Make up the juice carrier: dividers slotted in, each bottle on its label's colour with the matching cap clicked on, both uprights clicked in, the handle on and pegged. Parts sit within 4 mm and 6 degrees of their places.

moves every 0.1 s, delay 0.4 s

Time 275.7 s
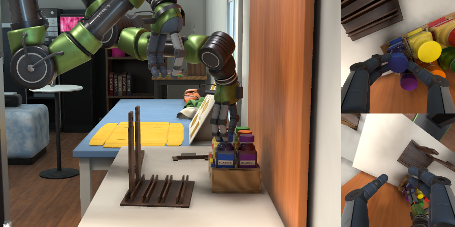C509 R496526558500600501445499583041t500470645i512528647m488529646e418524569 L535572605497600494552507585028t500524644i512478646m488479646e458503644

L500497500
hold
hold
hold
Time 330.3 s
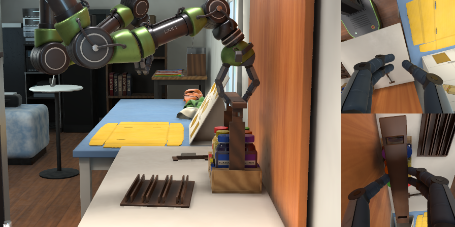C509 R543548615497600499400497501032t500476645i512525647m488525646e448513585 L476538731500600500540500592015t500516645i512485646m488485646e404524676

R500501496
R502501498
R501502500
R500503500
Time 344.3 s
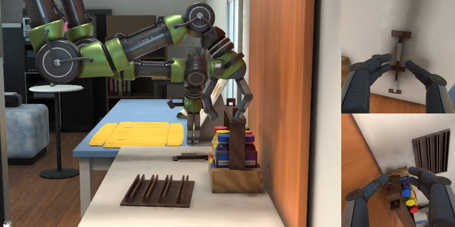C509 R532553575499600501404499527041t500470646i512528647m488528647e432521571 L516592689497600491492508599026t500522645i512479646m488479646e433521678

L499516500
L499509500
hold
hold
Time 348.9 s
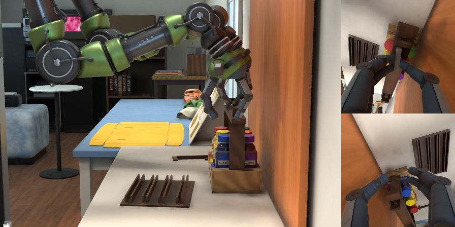C509 R532553575499600501404499527041t500470646i512528647m488528647e432521571 L543552634494599490599508514005t500510644i512488646m488488646e449514665

L502502503500499501500
L503503504500499502500
L502503505
L501502505500499501500
L500501505
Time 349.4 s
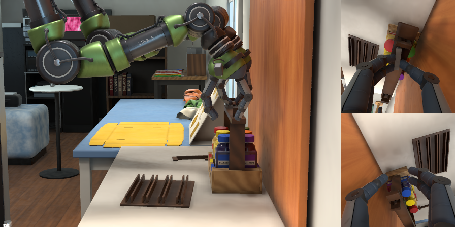C509 R532553575499600501404499527041t500470646i512528647m488528647e432521571 L543553634493599490599509514005t500510645i512488646m488488646e450514665

L499500504
L499499503t500490496i500511495
L499499502
L501498501
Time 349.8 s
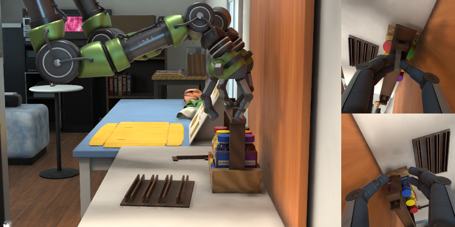C509 R532553575499600501404499527041t500470646i512528647m488528647e432521571 L544554636491599490598510515005t500510645i512488646m488488646e451514665

L502498501
L503498501501500500500
L502498501
L501498501502502500500
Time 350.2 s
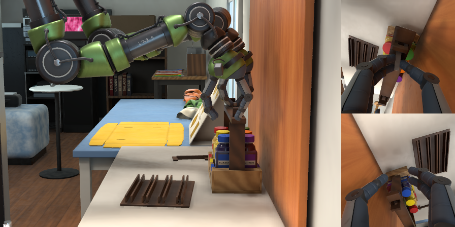C509 R532553575499600501404499527041t500470646i512528647m488528647e432521571 L544554636491599490598510516005t500510645i512488646m488488646e451514666

L499499501502503500500
L497499501503506500500
L496500502503509500500
L495500503502510500500
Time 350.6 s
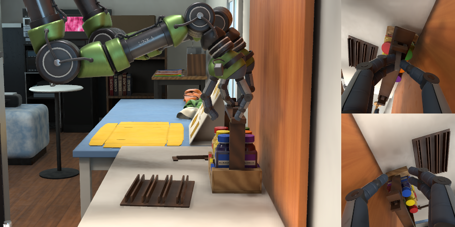C509 R532553575499600501404499527041t500470646i512528647m488528647e432521571 L545554637491599490598510516005t500510645i512488646m488488646e452513665

L495500504502511500500
L495500504501509500500
L495500504501508500500
L496500504
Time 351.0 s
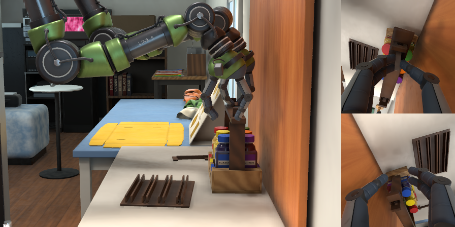C509 R532553575499600501404499527041t500470646i512528647m488528647e432521571 L545554637491599494599510509005t500510645i512488646m488488646e451513665

L497500504
hold
hold
hold
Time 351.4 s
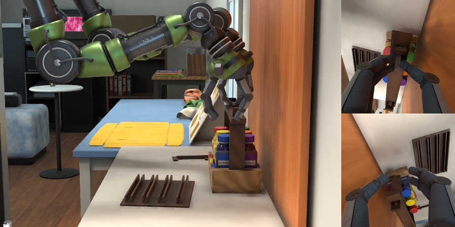C509 R532553575499600501404499527041t500470646i512528647m488528647e432521571 L544554638490599496600510500005t500510645i512488646m488488646e450514666

hold
hold
Lt500493498i500507498m500506498
L499499501t500498500i500502500m500502500
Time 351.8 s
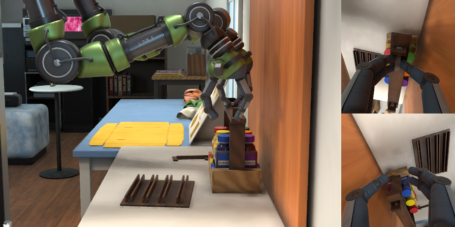C509 R532553575499600502404499527041t500470646i512528647m488528647e432521571 L543554639490599496600510499005t500510645i512488646m488488646e450514666

Lt500501500i500499500m500499500
Lt500503500i500498500m500498500
Lt500504499i500497499m500497499
Lt500504500m500497500
Lm500498500
Lt500503500m500499500
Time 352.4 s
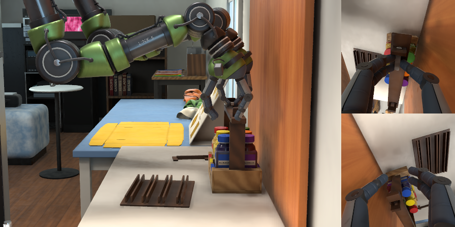C509 R532553575499600501404499527041t500470646i512528647m488528647e432521571 L543554639490599496599510499008t500511645i512487647m488486647e450514666

L499499497500500499500m500501500
L499498491502501496500m500501500
L497498484504501494500
L494498478504501494500
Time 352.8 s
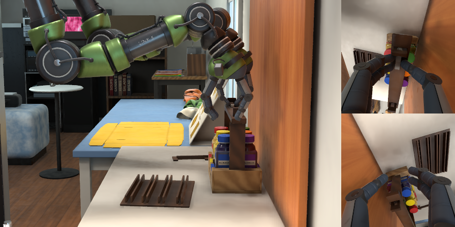C509 R532553575499600501404499527041t500470646i512528647m488528647e432521571 L543554639490599496599510499013t500514645i512484646m488484646e450514666

L491499478t500501500m500499500
L487499483t500501501i500499501
L485499490t500501501
L488499496
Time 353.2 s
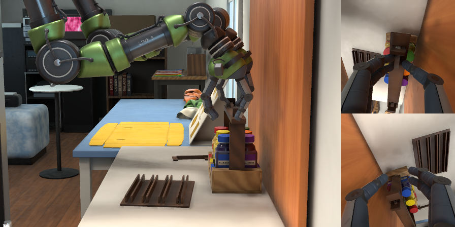C509 R532553575499600501404499527041t500470646i512528647m488528647e432521571 L543554636494600499600506498015t500517645i512484646m488485646e449515665

L492499500
L497499505
L498500509
L499500512
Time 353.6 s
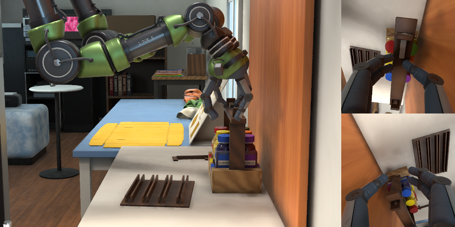C509 R532553575499600502404499527041t500470646i512528647m488528647e432521571 L540553631496600500600504498017t500518645i512483647m488484646e446516664

L499500512
L499499511
L499499509
hold
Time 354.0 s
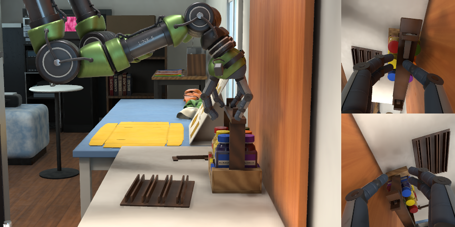C509 R532553575499600501404499527041t500470646i512528647m488528647e432521571 L539553632496600500600504498017t500518646i512483647m488484646e445516665

hold
hold
hold
L499499501
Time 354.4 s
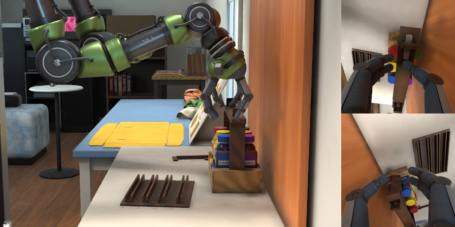C509 R532553575499600501404499527041t500470646i512528647m488528647e432521571 L539553636496600500600504498017t500518646i512483647m488484646e444517666

L499499502
hold
L500498502
L503492498
L507486495
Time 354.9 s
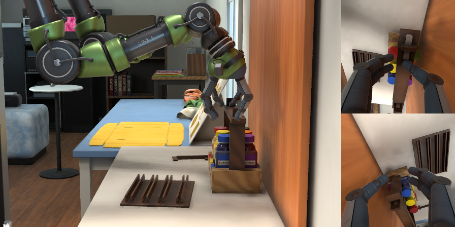C509 R532553575499600501404499527041t500470646i512528647m488528647e432521571 L539553636496600500600504498017t500518646i512483647m488484646e444517666

L509482493
L509482495
L507486497
hold
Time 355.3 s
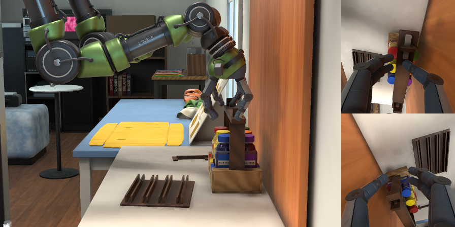C509 R532553575499600501404499527041t500470646i512528647m488528647e432521571 L540552636496600500600504498017t500518646i512483647m488484646e446516665

hold
hold
hold
hold
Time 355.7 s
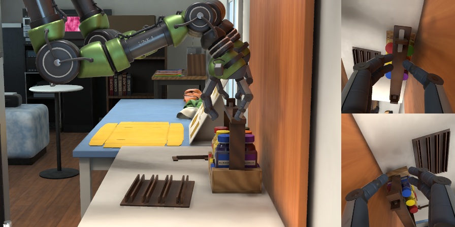C509 R532553575499600501404499527041t500470646i512528647m488528647e432521571 L543547634496600500600504498017t500518646i512483647m488484646e449514664

R492500490500503501500 L498495503500497499500t500504500i500496500m500495501
R485501479499505501500 L496490507501492499500
R472501461499509500500 L494483515502484498500m500496500
R463501448499511498500 L493478522503476498500
R459500440500514498500 L493479532502469498500t500501500
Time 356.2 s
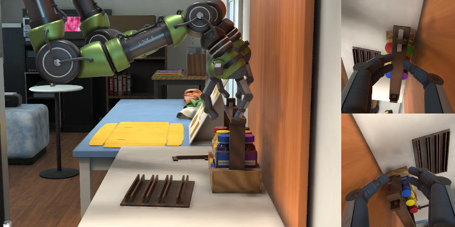C509 R532553575499600501404498528041t500470646i512528647m488528647e432521571 L543547634496600500600504498019t500518646i512483647m488483646e449514664

R461498438501516498500 L495483540501465499500
R470498448501515500500 L499493550499463500500
R479498460500512501500 L503504557498462501500
R488499477500508502500 L507517564496462502500
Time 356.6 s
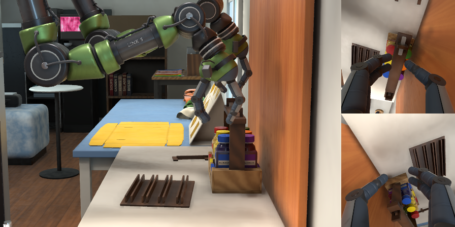C509 R522554561500600501407499538041t500470646i512528647m488528647e423523568 L541542640498600502598502519025t500522646i512479647m488479646e449515664

L508529568495462503500
L508540570495462503500
L507548569496462503500
L505556564498461502500
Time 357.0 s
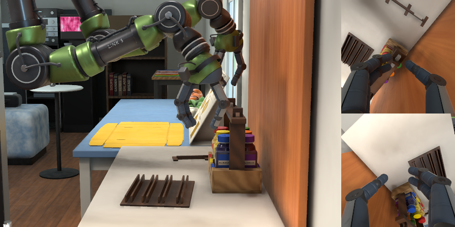C509 R515553547500600502414499550041t500470646i512528647m488528647e418524567 L542541656497600498583503556026t500522646i512479647m488479646e450514668

R499499500 L501561557499461501500
L496567546501461499500
L491571535501462498500
L489572522501464497500
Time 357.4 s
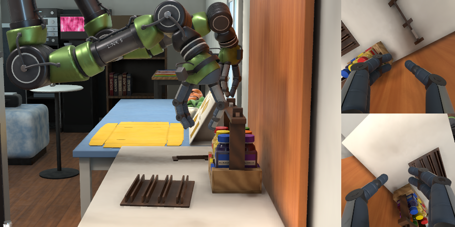C509 R514553546499600502414498552041t500470646i512528647m488528647e418523567 L544555677496600491554510584026t500522646i512479647m488479646e452514675

L488568513501468496500
L491554506501475496500
L494538503500483497500
L497521501
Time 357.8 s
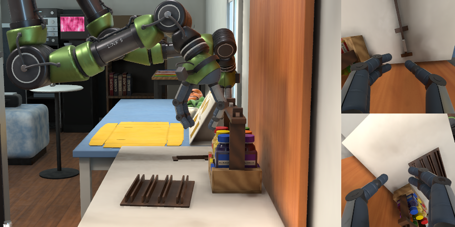C509 R514553546499600502414498552041t500470646i512528647m488528647e418523567 L543576689500600490516509598026t500522646i512479647m488479646e454513678

hold
hold
hold
hold
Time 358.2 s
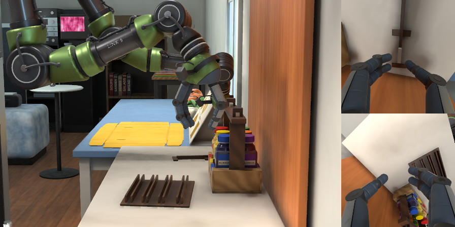C509 R514553546499600502414498552041t500470646i512528647m488528647e418523567 L541591691505599491494509599026t500522646i512479647m488479646e455512679

L498508500
L498517500501500500500
L498524500
L499525500
L499521500
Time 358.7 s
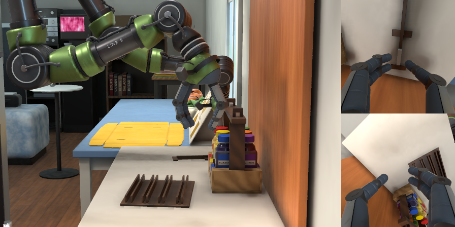C509 R514553546499600502414498552041t500470646i512528647m488528647e418523567 L541592691506599491493509599026t500522646i512479647m488479646e456512679

L499516500500500500500
L498510500
hold
hold
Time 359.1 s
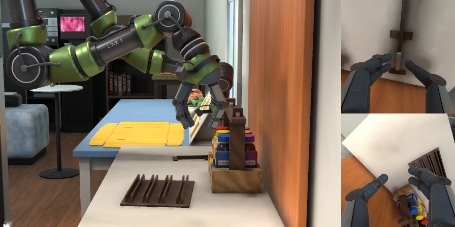C509 R514553546499600502414498552041t500470646i512528647m488528647e418523567 L541599691505600492493508599026t500522646i512479647m488479646e459510678

hold
hold
Lt500495500i500506500m500504500
hold
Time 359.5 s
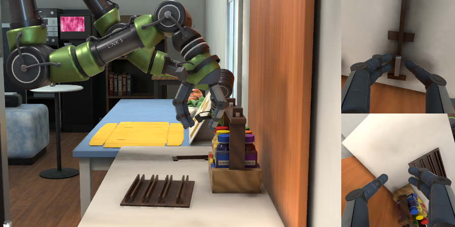C509 R514553546499600502414498552041t500470646i512528647m488528647e418523567 L541602691505600492493508599026t500522646i512479647m488479646e460509678

Lt500495500m500504500
Lt500495500i500506500m500505500
Lt500495500i500506500
Lt500495500i500506500m500505500
Lt500495500i500506500m500505500
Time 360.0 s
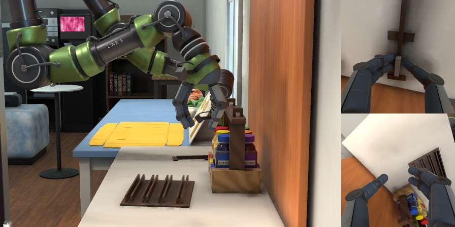C509 R514553546499600502414498552041t500470646i512528647m488528647e418523567 L541603691505600492493508599017t500518646i512484647m488482646e460509678

Lt500499500i500503500m500505500
Lt500496498i500503498m500502499
Lt500491496i500507497m500505498
Lt500486493i500510495m500507496
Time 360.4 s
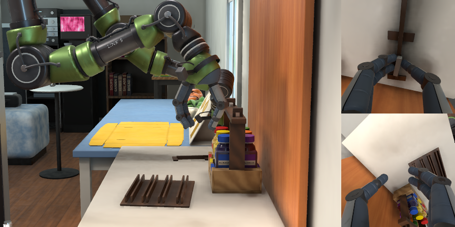C509 R514553546499600502414498552041t500470646i512528647m488528647e418523567 L541602691505600492493508599008t500513646i512490647m488487647e460509678

Lm500509496
L499493500i500511495
L500483500499502501500t500488495
L502467496499507502500
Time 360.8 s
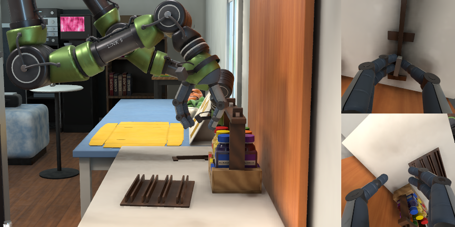C509 R514553546499600502414498552041t500470646i512528647m488528647e418523567 L541603691505600492493508599005t500512645i512490647m488488647e460509678

L505450491497515503500
L508436482497522503500
L509427473497526503500
L509424465498529502500
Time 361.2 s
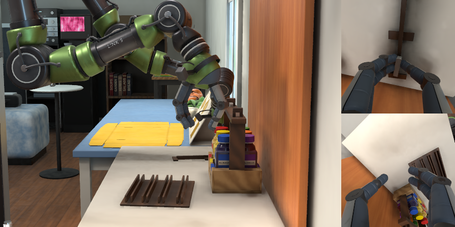C509 R514553546499600502414498552041t500470646i512528647m488528647e418523567 L541599691504600491495509599005t500511645i512490647m488488646e459510679

L507424458499529502500
L504427452500530501500
L502430446500530500500
L499435441502531500500
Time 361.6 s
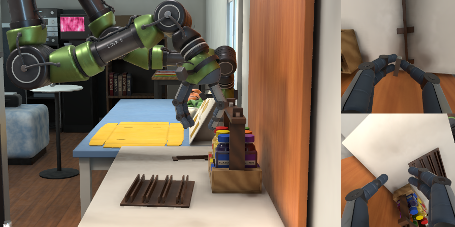C509 R514553546499600502414498552041t500470646i512528647m488528647e418523567 L544578684499599488519512597005t500511645i512490647m488488646e455512677

L497440436503531499500
L494447430505532500500
L492454425506532500500
L491463420507533501500
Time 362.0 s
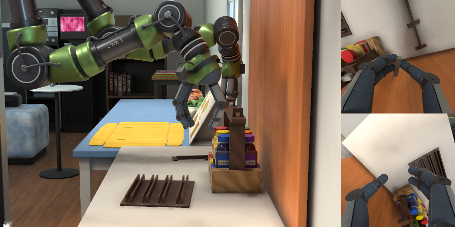C509 R514553546499600502414498552041t500470646i512528647m488528647e418523567 L545557668495599490549511587005t500511645i512490647m488488646e455512672

L489473417508533501500
L489485415508533502500
L490495414508533503500
L493507419505531503500
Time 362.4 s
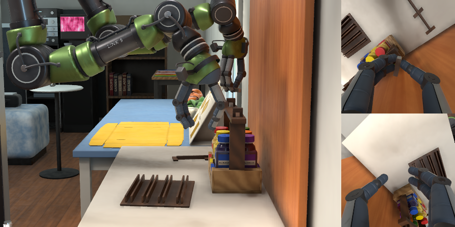C509 R514553546499600502414498552041t500470646i512528647m488528647e418523567 L544542646493600498575506566005t500511645i512490647m488488646e456510663

L496517430500529504500
L499526447497523503500
L500532468495515502500
L500533485
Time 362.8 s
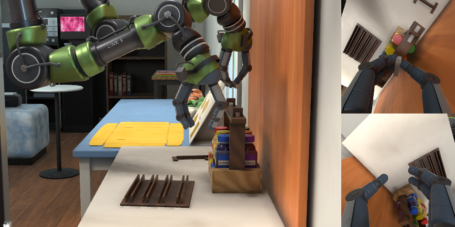C509 R514553545499600502414498552041t500470646i512528647m488528647e418523567 L541539620491599510593504536005t500511645i512490647m488488646e458506650

L499529496
L499521500498501500500t500489496i500512495m500510496
hold
hold
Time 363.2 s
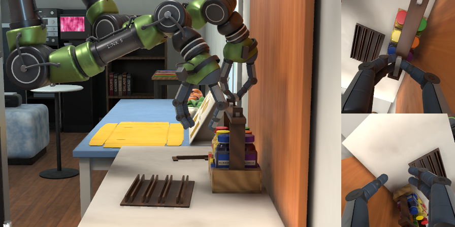C509 R514553545499600502414498552041t500470646i512528647m488528647e418523567 L541547606490599510598508517005t500511645i512490647m488488646e458504646

hold
hold
hold
hold
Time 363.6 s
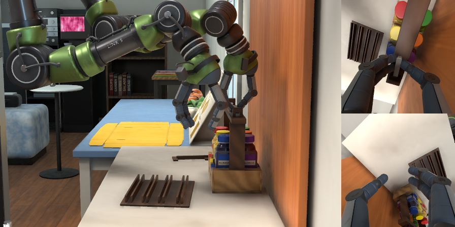C509 R514553545499600502414498552041t500470646i512528647m488528647e418523567 L541553606490599508598508516005t500511645i512491647m488488646e458504647

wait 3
L499499502
hold
hold
L499499501
hold
hold
L499500500500498500500
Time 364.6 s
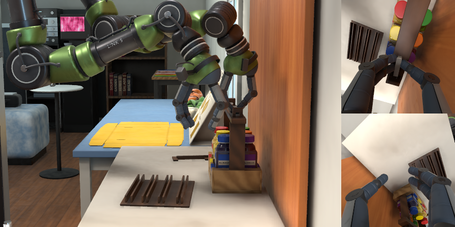C509 R514553545499600502414498552041t500470646i512528647m488528647e418523567 L541553606490599508598508516005t500512645i512491647m488488646e458504647

L498501498500495500500
L498502496501492501500
L498503496501493501500
L499502496
L498501496
L498500497500499500500
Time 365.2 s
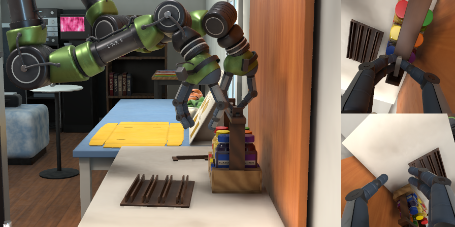C509 R514553545499600502414498552041t500470646i512528647m488528647e418523567 L541553605490599508598509519005t500511645i512491647m488488646e458504646

L498500498
hold
L498500500
L496499500
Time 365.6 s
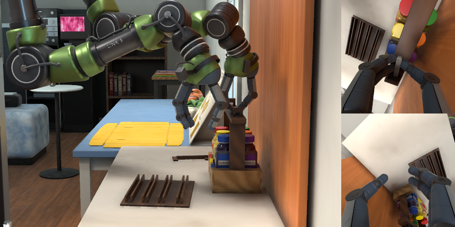C509 R514553545499600502414498552041t500470646i512528647m488528647e418523567 L541554604489599508597509523005t500511645i512491647m488488646e459502645

L495498500499500500500
L495498501
L496498501498501500500
L498499501497502500500
L500499500497505499500
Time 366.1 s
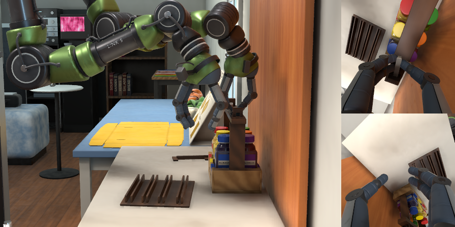C509 R514553545499600502414498552041t500470646i512528647m488528647e418523567 L541554603489599508597509524005t500511645i512491647m488488646e459503644

L502500499497507499500
L503500499498510499500
L504500498498511500500
L503501498499510500500
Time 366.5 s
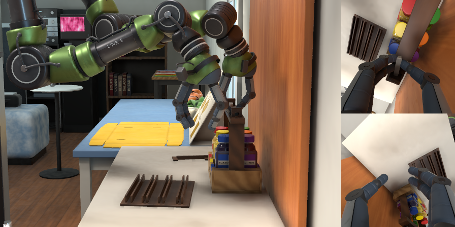C509 R514553545499600502414498552041t500470646i512528647m488528647e418523567 L540554603489599506597510522005t500512645i512491647m488488646e458504645

L503501497499508500500
L501501497499506500500
L500500497
hold
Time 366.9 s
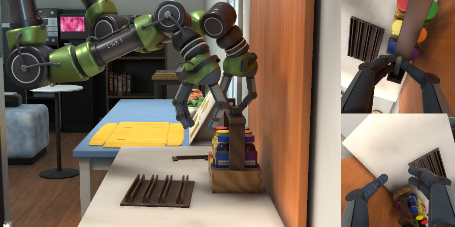C509 R514553545499600502414498552041t500470646i512528647m488528647e418523567 L541554603490599505599509513005t500511645i512491647m488488646e458504646

L499500498
hold
hold
hold
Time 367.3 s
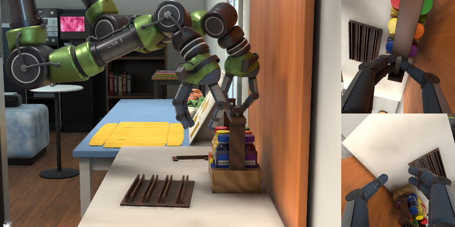C509 R514553546499600502414498552041t500470646i512528647m488528647e418523567 L542554602490599505599509506005t500511645i512491647m488488646e458504646

hold
hold
Lt500494498i500507498m500506498
Lt500499500i500501500m500501500
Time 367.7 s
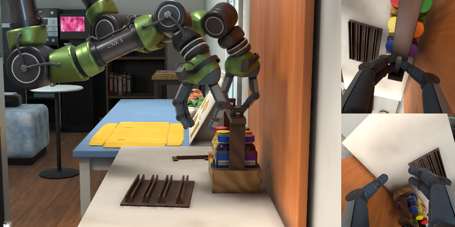C509 R514553545499600502414498552041t500470646i512528647m488528647e418523567 L542554601490599505599509506005t500511645i512491647m488488646e458504646

Lt500501500i500499500m500499500
L499501501t500503500i500498500m500497500
Lt500504500i500497499m500496499
Lt500505500i500497499m500496499
Lt500505501i500497500m500498500
Lt500505501i500498500
